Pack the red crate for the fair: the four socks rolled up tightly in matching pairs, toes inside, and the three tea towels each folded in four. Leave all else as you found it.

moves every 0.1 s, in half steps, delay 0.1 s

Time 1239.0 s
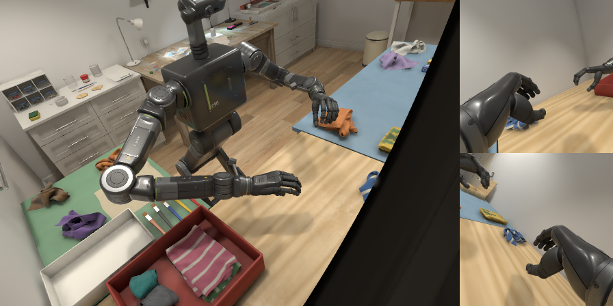C540 R513671394565575510576436490046t515517625i521577625m504578625r488578622l473580609e392628379 L556657460478560423472572564036t515478625i521428625m504428625r488427622l473425609e533661583

R465484504533510492500 L514500485505506465500
R466484503531510491500 L513500482506506466500
R466484503530512492500 L514500480505506465500
R467486504532512494500 L514500480505506465500
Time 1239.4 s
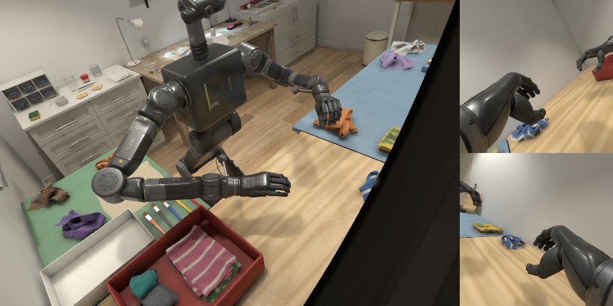C540 R506667395571567521570436469046t515517625i521577625m504578625r488578622l473580609e380634385 L559657456492567426494574567036t515478625i521428625m504428625r488427622l473425609e538661579

R469486505533510492500 L516502481505506465500
R471486506533510492500 L516502481505506465500
R471486506533512492500 L515502479505506465500
R474486505533512492500e466524538 L516500477506506466500
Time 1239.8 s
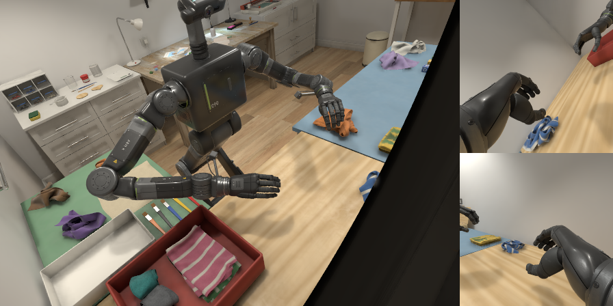C540 R499664396576557530563442448046t515517625i521577625m504578625r488578622l473580609e372638392 L563658452506569428516570569036t515478625i521428625m504428625r488427622l473425609e543660575

R474490505533510492500e468528541 L519502476513508475500
R475490506533510492500e469526540 L521506473520508486500
R475490506532512494500e474524540 L526508464526508495500
R478490505532512494500e474522540 L531514456531510502500
